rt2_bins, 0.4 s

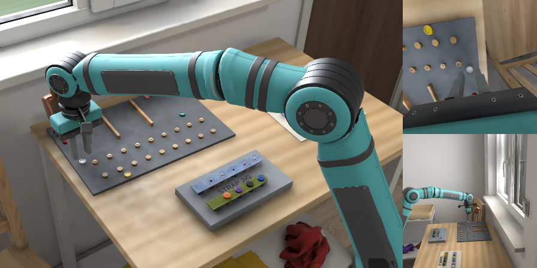R 865 175 47, 0 0 -100, 24 97 0, 25. Base. Camera 91 809 923, 43 -64 -64, -81 -59 4

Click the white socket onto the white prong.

0 129 128 123 128 128 128 196 128 128 128
